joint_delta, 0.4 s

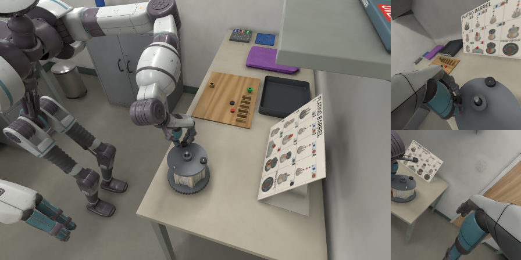R joints 26 66 36 129 73 -98 23, 515 -496 340, 0 0 -100, 100 0 0, 119, tips 21 -14 152, 30 130 154, 6 130 155. L joints 126 12 -109 98 75 -102 144, 704 -47 156, 0 0 -100, -50 -87 0, 21, tips 21 -36 154, 34 -77 155, 9 -77 155. Torso joints 443. Base. Camera 915 -585 844, -20 65 -73, 96 27 -2

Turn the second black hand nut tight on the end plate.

R501501499501500500501500i500500500m500500500 L503507497512486512478481t504463485i497516493m499516492 B500500500
